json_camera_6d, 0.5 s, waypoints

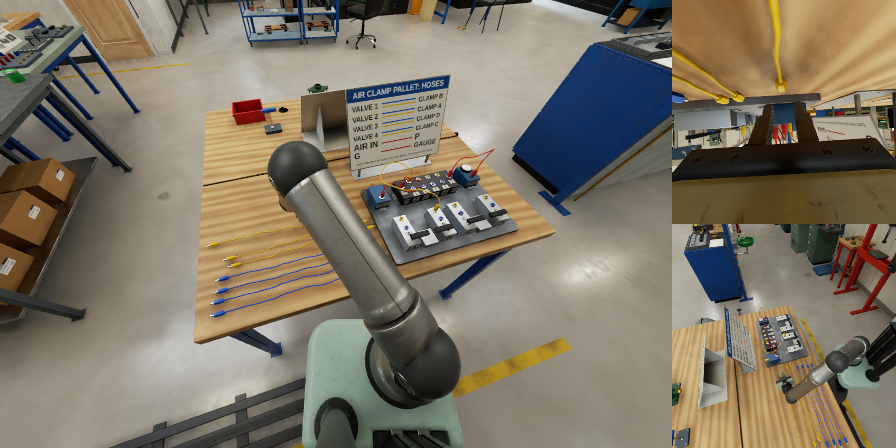R 28 -67 866, 78 4 62, -39 -75 53, 24. Base. Head 0 55. Camera 712, 0 -58 -82
{"arm": {"position": [0.028, -0.067, 0.866], "rotation": [-0.490, 0.657, 0.573, -0.386, -0.753, 0.533], "gripper": 0.024}, "base": [0.000, 0.000, 0.000], "head": [0.001, 0.958]}

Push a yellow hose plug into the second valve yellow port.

{"arm": {"position": [0.027, -0.050, 0.888], "rotation": [-0.494, 0.648, 0.579, -0.369, -0.760, 0.536], "gripper": 0.024}, "base": [0.000, 0.000, 0.000], "head": [0.002, 0.958]}
